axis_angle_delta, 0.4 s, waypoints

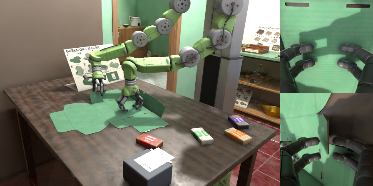R 614 -207 30, 11 60 -79, 5 -80 -60, 24, tips 19 -20 131, 18 20 131, -18 20 131, -18 -20 130. L 507 2 1, 0 0 -100, 100 5 0, 48, tips 18 32 131, 18 -32 130, -18 -31 130, -18 31 130. Base. Camera 1003 1071 544, -43 -83 -35, -89 45 2

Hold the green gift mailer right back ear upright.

right position: 0.3 0.3 0.0; rotation: 0.03 0.99 0.16 0.1; gripper: 1.2; thumb: 0.0 0.5 0.0; index: 0.0 -0.6 0.0; middle: 0.0 -0.6 0.0; ring: 0.0 0.6 0.0
left position: -0.2 0.1 -1.6; rotation: 0.95 0.24 0.21 0.3; gripper: 4.7; thumb: 0.0 0.1 0.1; index: 0.0 0.2 0.4; middle: 0.0 0.1 0.2; ring: 0.0 0.5 0.3
base: 0.0 0.0 0.0
